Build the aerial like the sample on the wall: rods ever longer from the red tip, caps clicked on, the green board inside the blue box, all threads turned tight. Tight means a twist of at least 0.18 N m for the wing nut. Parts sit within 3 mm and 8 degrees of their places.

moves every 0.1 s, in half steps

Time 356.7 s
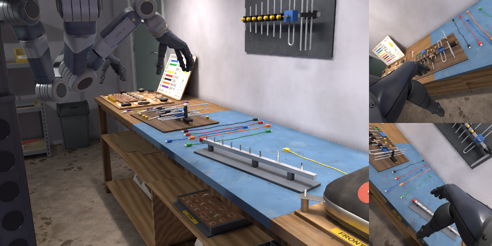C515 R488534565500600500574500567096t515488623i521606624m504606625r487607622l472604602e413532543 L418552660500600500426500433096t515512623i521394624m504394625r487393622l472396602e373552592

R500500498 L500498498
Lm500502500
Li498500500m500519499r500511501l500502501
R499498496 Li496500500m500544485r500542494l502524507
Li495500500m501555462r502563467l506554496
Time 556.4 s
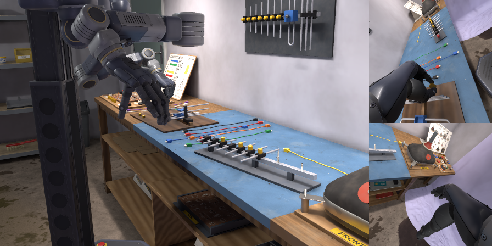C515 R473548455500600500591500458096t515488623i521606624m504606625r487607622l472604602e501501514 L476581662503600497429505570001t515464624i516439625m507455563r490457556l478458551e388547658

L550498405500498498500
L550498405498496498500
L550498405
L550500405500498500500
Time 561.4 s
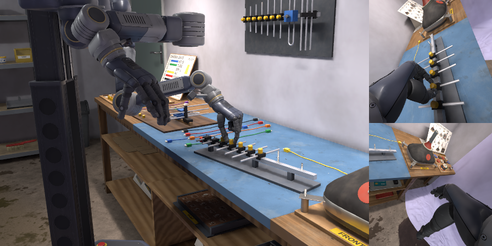C515 R473548455500600500591500458096t515488623i521606624m504606625r487607622l472604602e501501514 L536595555507600495422509562006t516468624i516437625m507455563r490457556l478458551e443567596

L498498500t500506500i500496500m500501505r500500504l500501503
Lm500501504r500501504
Lt499502500m499501507r500503504l501501505
Lm499500503r500503504
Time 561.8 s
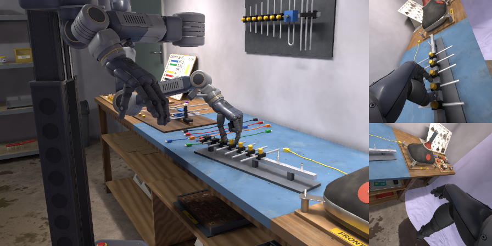C515 R473548454500600500591500458096t515488623i521606624m504606625r487607622l472604602e501501514 L536594555507600495422509562013t516473624i516433625m507457568r490458560l478460555e443567596

L498484502r500501504l500500503e500494488
L498458502m500500502r500499503l500500502e506488477
L497432507500498500500i499500500m500500502r500500502
L497416517m500500502r500500502
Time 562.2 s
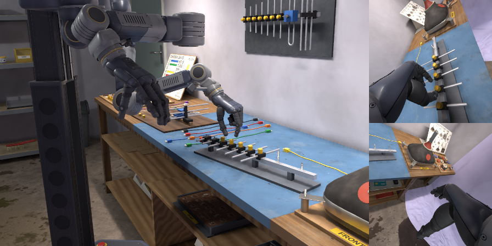C515 R473548454500600500591500458096t515488623i521606624m504606625r487607622l472604602e501501514 L536586555508600495422509562014t515474624i515432625m506457572r490460565l478460558e444565592

L492420538500496500500m500500502l501500501
L486436567500492500500m500500502
L484458590500488500500l500501501e501504508
L482480604500486502500l500501501
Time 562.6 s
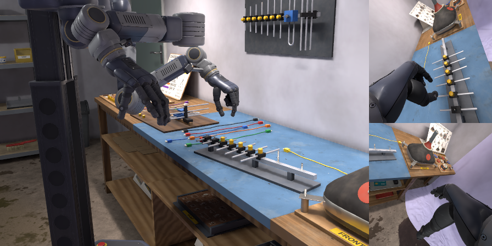C515 R473548454500600500591501458096t515488623i521606624m504606625r487607622l472604602e501501514 L534572568508600495418509557014t515474624i515432625m506457574r490460566l479460559e445565592

L479496609500486502500
L479500611500486502500
L479500611500486502500e495514533
L479500611500486502500e497512529
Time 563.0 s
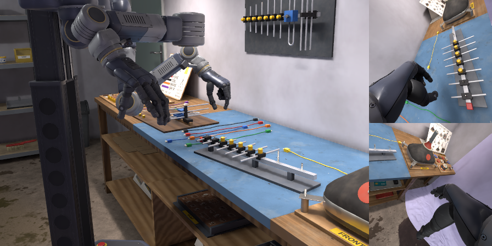C515 R473548455500600500591500458096t515488623i521606624m504606625r487607622l472604602e501501514 L530572591508600496413509548014t515474624i515432625m506457574r490460566l479461560e444568600

L477500611502486502500e500510526
L477500609502486502500e504508524
L475500607500484502500e505506521
L471500608500484500500e509506519
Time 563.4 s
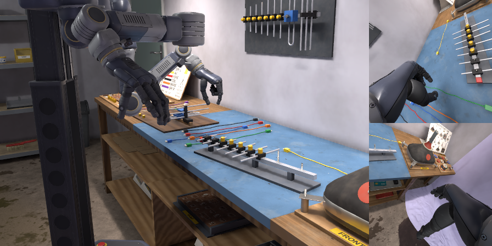C515 R473548455500600500591500458096t515488623i521606624m504606625r487607622l472604602e501501514 L525572615507600498408508538014t515474624i515432625m506457574r490460566l479461560e444570606

L465500607500486500500e511504517
L460500606500486502500e516502514
L458500604500484502500e522500513
L453502601500484502500e528498512
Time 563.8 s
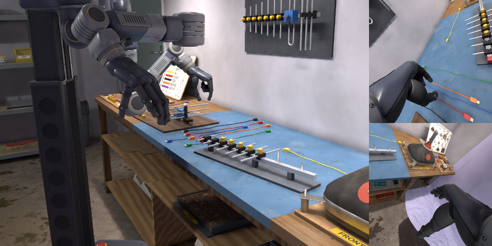C515 R473548455500600500591500458096t515488623i521606624m504606625r487607622l472604602e501501514 L517572638507600498404507527014t515474624i515432625m506457574r490460566l479461560e447571609

L449500597500486502500e534496513
L445500596500486500500e541494518
L440500595500486500500e546494523
L438500591500486502500e550492533
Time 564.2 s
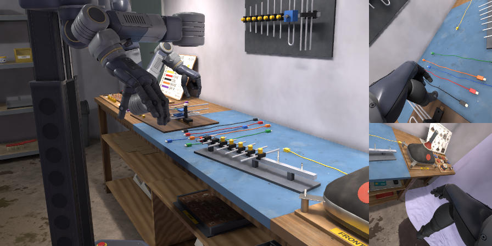C515 R473548455500600500591500458096t515488623i521606624m504606625r487607622l472604602e501501514 L505572659507600499402507517014t515474624i515432625m506457574r490460566l479461560e455570613

L440500581502486502500e535496541
L450500565502488502500e500506549
L456498554500490502500e468514554
L455498548500492502500e456514552
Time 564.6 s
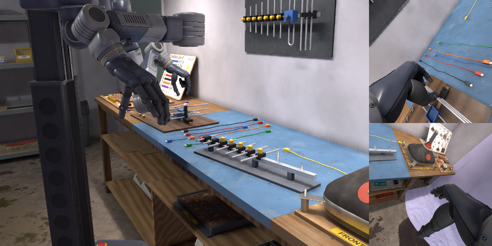C515 R473548455500600500591500458096t515488623i521606624m504606625r487607622l472604602e501501514 L494572674506600500401506508014t515474624i515432625m506457574r490460566l479461560e457571624

L456502543500492500500e454510544
L458502541500492500500e459508537
L458500539500492500500e463504534
L458498539500492500500e465502534
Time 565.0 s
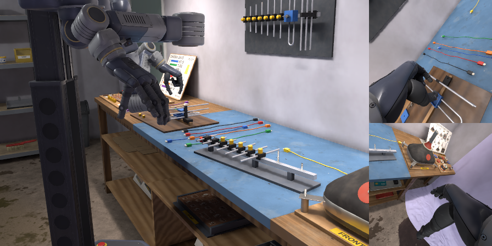C515 R473548455500600500591500458096t515488623i521606624m504606625r487607622l472604602e501501514 L485572683506600500400506503014t515474624i515432625m506457574r490460566l479461560e448573633

L456500542500492500500e467500532
L454500544500492500500e467500532
L452500542500492500500e466498530
L445500549502490502500e465496534
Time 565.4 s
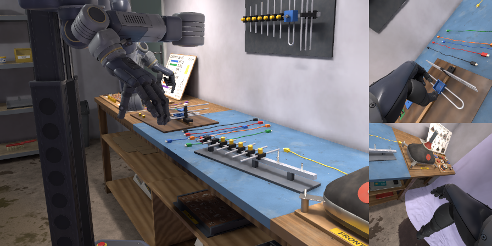C515 R473548455500600500591500458096t515488623i521606624m504606625r487607622l472604602e501501514 L476572692506600500400506497014t515474624i515432625m506457574r490460566l479461560e441572639

L431500562502488502500e462492541
L420500572500486500500e461488547
L417500574500486500500e463484548
L418506572500486502500e475484545
